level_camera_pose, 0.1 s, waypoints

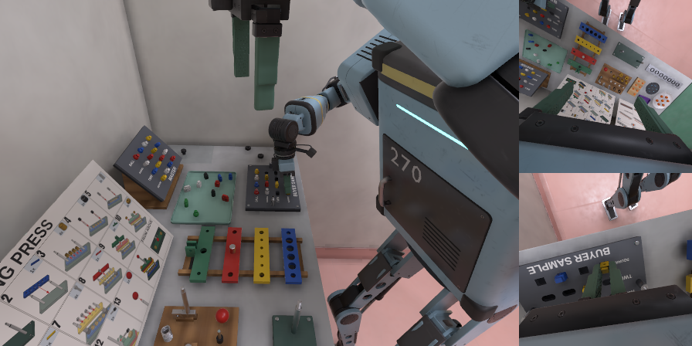R 110 595 747, 13 98 -14, -1 -14 -99, 15. L -7 109 348, 0 100 0, 25 0 -97, 110. Base. Camera 632, 1 58 81, 100 -2 0
R528649437513598486499486401015 L498527337500600500525500403110 B500500500

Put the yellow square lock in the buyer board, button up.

R527650437506600492500492400000 B501499500
